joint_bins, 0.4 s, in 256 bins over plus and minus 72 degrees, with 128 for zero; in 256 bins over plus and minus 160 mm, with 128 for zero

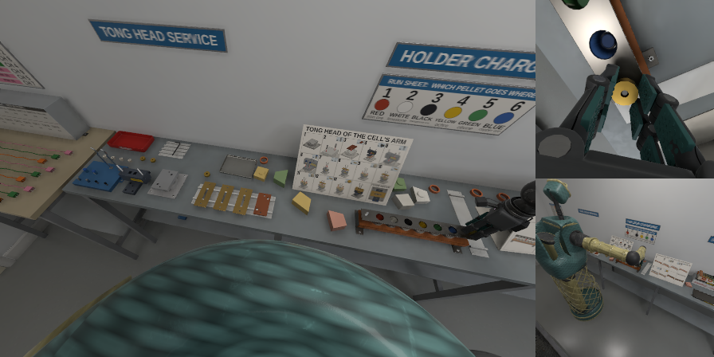R joints 142 89 19 106 -94 -73 -32, 551 -648 954, -2 0 -100, 76 -65 -2, 25. Torso joints 797. Base. Camera 121 11 1636, 57 14 -81, 23 -97 0

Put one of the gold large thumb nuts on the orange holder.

128 128 128 128 128 128 205 50 128 128 128 128
